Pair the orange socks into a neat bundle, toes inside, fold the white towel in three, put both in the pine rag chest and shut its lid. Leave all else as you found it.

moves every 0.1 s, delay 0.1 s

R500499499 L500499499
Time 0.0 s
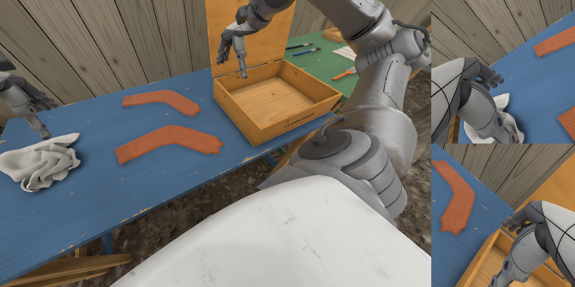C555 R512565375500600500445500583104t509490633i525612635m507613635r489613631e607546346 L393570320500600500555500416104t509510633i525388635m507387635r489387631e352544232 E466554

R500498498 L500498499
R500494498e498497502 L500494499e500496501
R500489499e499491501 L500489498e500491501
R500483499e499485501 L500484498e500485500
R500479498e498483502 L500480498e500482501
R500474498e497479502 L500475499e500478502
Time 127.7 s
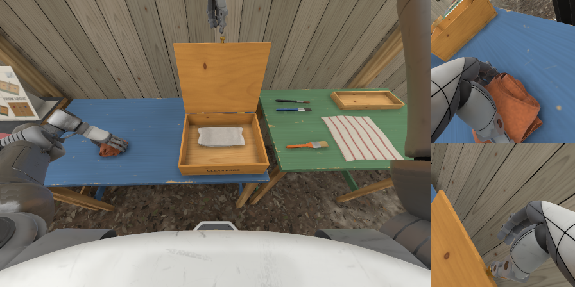C556 R501555428500600509448493585040t514523634i525579635m506578635r489579632e562499326 L356673361500600500401500510104t508519629i524377629m506378630r489377626e375586304 E500555

L503495496t501494504i500511505m500512504r500511503e499499501
Li500511503m500513502r500511501e499495503
L503497496t500499500i500510501m500512501r500510501
Lt500499500i500509500m500510500r500511500
Lt500496501i501509499m500511500r500511500
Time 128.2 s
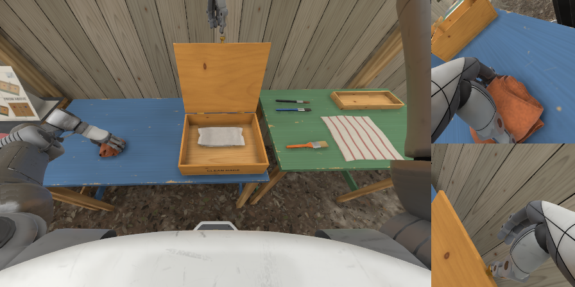C556 R501555428500600509448493585040t514523634i525579635m506578635r489579632e561499326 L355672361500600500401500510101t508513632i524396636m506394635r489396631e374585304 E500555

Lt501492502i501509500m500511500r500511500
Lt502490502i500510500m500512501r500511500
Lt501491501i500511500m500512500r500511500
Lt501491500i500511500m500512500r500511500
Lt502490500i500510500m500512500r500505500
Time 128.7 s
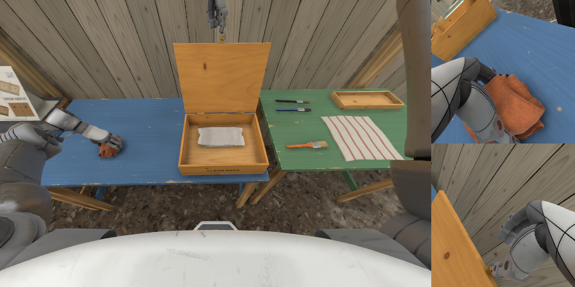C556 R501555428500600509448493585040t514523634i525579635m506578635r489579632e562499326 L355672361500600500401500510078t510503634i525410635m506408635r489412631e374584304 E500555

Lt502489500i500505500m500505500r500505500
Lt502489500i500505500m500504500
Lt502489500
Lt502489500
Lt500497500r500501500
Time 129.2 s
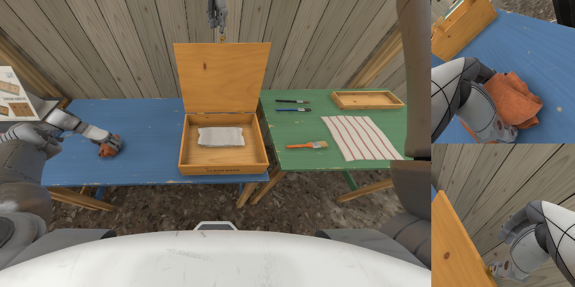C556 R501555428500600509448493585040t514523634i525579635m506578635r489579632e561499326 L355672361500600500401500510054t512488634i525417635m506419635r489420631e374584304 E500555

Lt500490499i499508499m500504499r500505500
Lt501483498i499513498m500507499r500506500
Lt501479496i499514497m500508498
Lt501484497i499510498m500508499r499506500
Lt499494499i500505500r499506500
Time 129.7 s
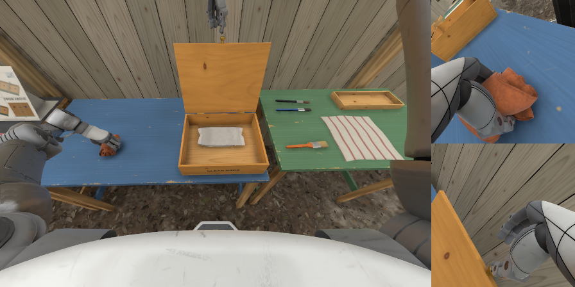C556 R501555428500600509448493585040t514523634i525579635m506578635r489579632e562499326 L355672361500600500401500510027t515471632i524429634m506425634r489425631e374585304 E500555

L503497497t499501501i500502501m500503501r500506500
Lt498504501i500501501m500502501r500505500
Lt499503501m500502501r500505500
Lt499502501r500504500
Lm500502500r500503500
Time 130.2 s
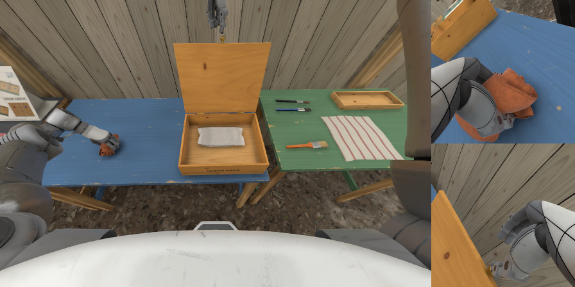C556 R501555428500600509448493585040t514523634i525579635m506578635r489579632e562499326 L355672361500600500401500510024t515471633i524432634m506431635r488433632e375585304 E500555

Lt500501500r500503500
hold
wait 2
Lt500500501i501500501
L503497496
L503490496e494495498
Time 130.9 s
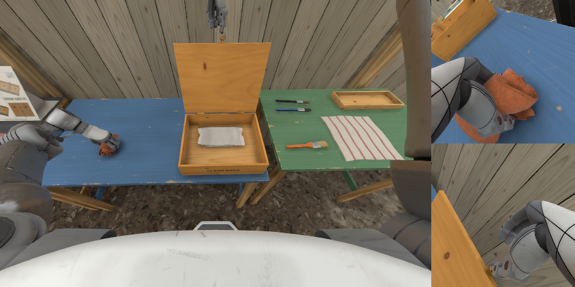C556 R501555428500600509448493585040t514523634i525579635m506578635r489579632e561499326 L355672361500600500401500510025t515473634i525432635m506432635r488436632e374585304 E500555

L503482496i500501500m500501500r500502499e488484496
L501470497t500498500e483470495
L503462497m500502501
L503459497m500502500r500502500
L503462498i500502500
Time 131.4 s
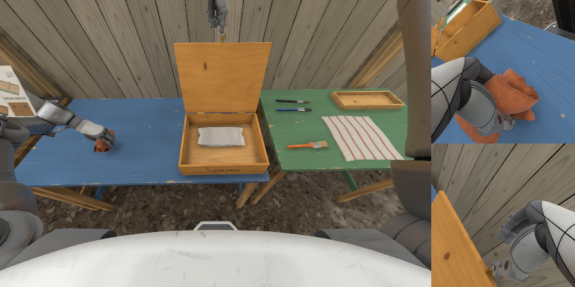C556 R501555428500600509448493585040t514523634i525579635m506578635r489579632e562499326 L356658361500600501401499510024t515474634i525432635m506434636r488437631e366566300 E500555

L501470498t500497500m500502500r500503500
L501478498
L501488498i500502500
Lt501497500m500502500r500502500
Lr500503500
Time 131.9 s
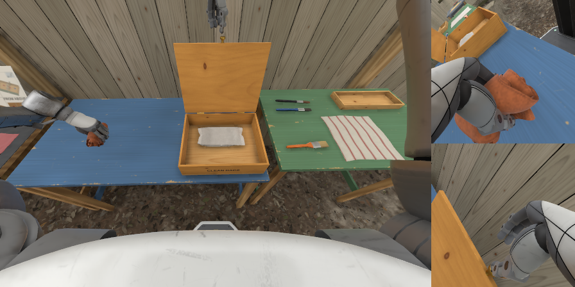C556 R501555428500600509448493585040t514523634i525579635m506578635r489579632e562499326 L356649361500600500401500510022t515473635i525434636m506435636r488439632e363559298 E500555

Lt501496499i500503499m500502499
Lm500502499
Lr500502499
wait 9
L511493497500499500500
L523486496
L537477494500498500500
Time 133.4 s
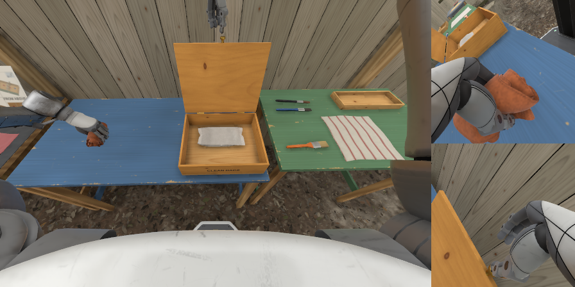C556 R501555428500600509448493585040t514523634i525579635m506578635r489579632e562499326 L358648360500600500400500509020t515472634i525435635m506437635r488441632e362554297 E500555

L546472493500497500500
L551470492500497500500
L553472492500497499500e497473491
L554479492500497499500e500479496
L555488491e502486500
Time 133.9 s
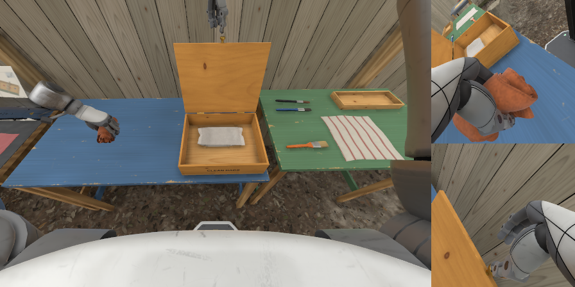C556 R501555428500600509448493585040t514523634i525579635m506578635r489579632e562499327 L382635358499600501400499505020t515472634i525435635m506437635r488441632e358538290 E500555

L558493491e504492505
L559496491500499499500e506494509
L558497491
L559497491500499499500
L559497491500499499500
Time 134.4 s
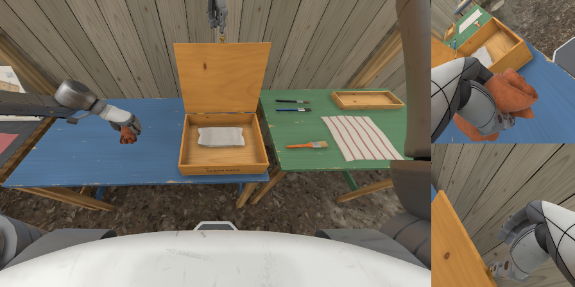C556 R501555428500600509448493585040t514523634i525579635m506578635r489579632e561499326 L411633353499600500400499503020t515472634i525435635m506437635r488441632e361533293 E500555

L558498490
L558498490500499500500
L558497491
L558497491500499499500
L558497491500499499500
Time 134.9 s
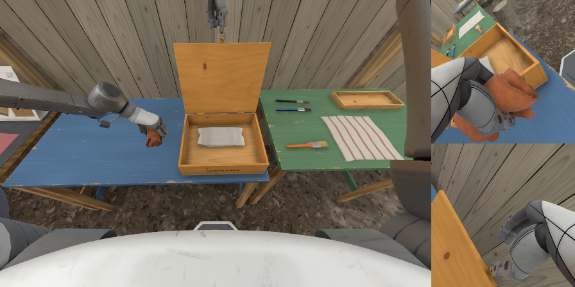C556 R501555428500600509448493585040t514523634i525579635m506578635r489579632e561499326 L440633349499600500400499501020t515472634i525435635m506437635r488441632e369532304 E500555

L558497491
L558498491500499499500
L559498491
L558497491
L558497490501499500500
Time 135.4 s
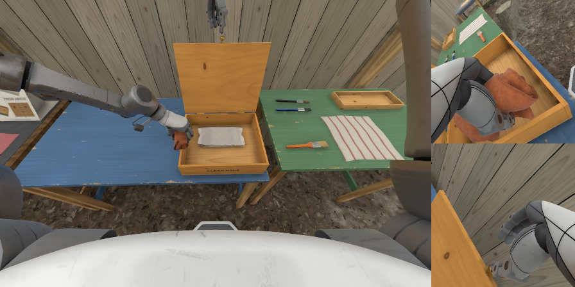C556 R501555428500600509448493585040t514523634i525579635m506578635r489579632e561499326 L467632346500600500400500500020t515472634i525435635m506437635r488441632e382530316 E500555

L558498491
L557502491500499500500
L553508492
L545522495
L537535498
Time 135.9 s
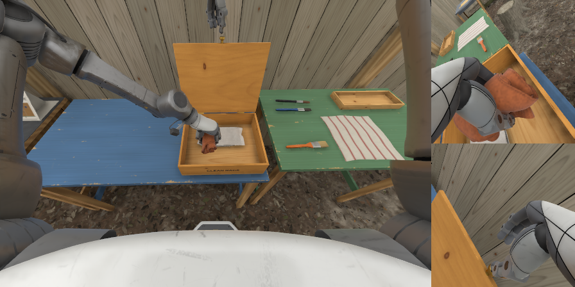C556 R501555428500600509448493585040t514523634i525579635m506578635r489579632e561499326 L495633342499600499400499498020t515472634i525435635m506437635r488441632e406527330 E500555

L528544499
L519546500501499499500
L510544500
L503541499
L499534499
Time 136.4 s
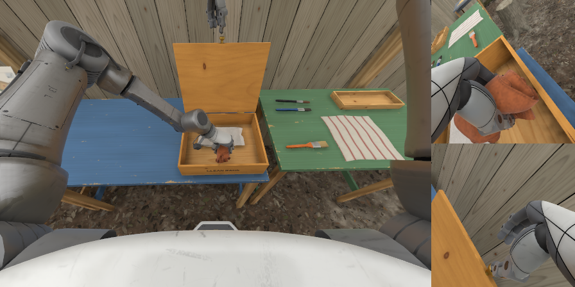C556 R501555428500600509448493585040t514523634i525579635m506578635r489579632e561499326 L508656341499600499400499498020t515472634i525435635m506437635r488441632e420549337 E500555

L499528499
L500520499
L500514499i500501500r500501500
Lt498509501i501487502m501486502r500486503
L500501499t495529499i500467501m501466501r500463502
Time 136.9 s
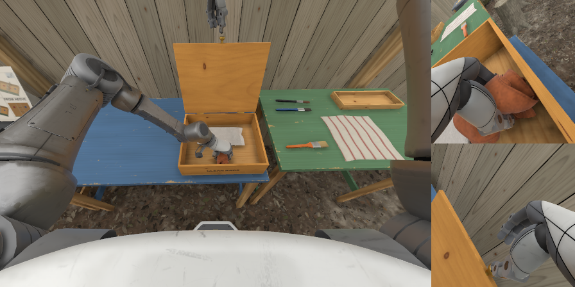C556 R501555428500600509448493585040t514523634i525579635m506578635r489579632e561499326 L508668341500600500400500498020t515472634i525435635m506436635r488441632e420559337 E500555

Lt493545494i500447494m500447495r500444495
Lt495537492i499458492m500460494r501456493
Lt497521493i499475492
Lm500490496r500488495
hold
